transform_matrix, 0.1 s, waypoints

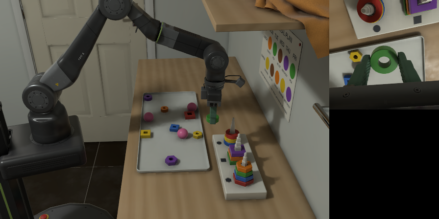R 627 -239 957, -1 0 -100, -40 -92 0, 45. Base. Camera 154 -1232 1619, 25 83 -50, 95 -30 -3
matrix: 0.916 -0.402 -0.006 0.627 -0.402 -0.916 0.001 -0.239 -0.006 0.001 -1.000 0.957; gripper: 0.045
base: 0.000 0.000 0.000

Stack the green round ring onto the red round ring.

matrix: 0.901 -0.433 -0.002 0.655 -0.433 -0.901 0.001 -0.243 -0.002 0.000 -1.000 0.966; gripper: 0.031
base: 0.000 0.000 -0.001
